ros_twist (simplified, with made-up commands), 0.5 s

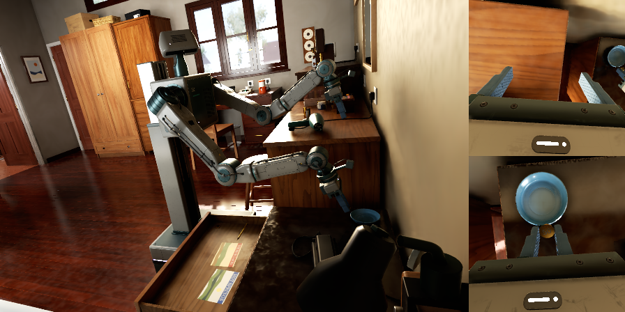R 784 -306 138, 41 1 -91, 2 -100 0, 24. L 788 42 411, 29 0 -96, 0 -100 0, 110. Camera 789 -1286 678, -36 88 -30, 93 33 -16

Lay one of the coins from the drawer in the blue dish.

right_twist: {linear: {x: 0.045, y: 0.011, z: -0.013}, angular: {x: 0.00, y: 0.00, z: 0.00}}
right_gripper: {position: 0.000}
left_twist: {linear: {x: 0.000, y: 0.000, z: 0.000}, angular: {x: 0.00, y: 0.00, z: 0.00}}
left_gripper: {position: 0.110}
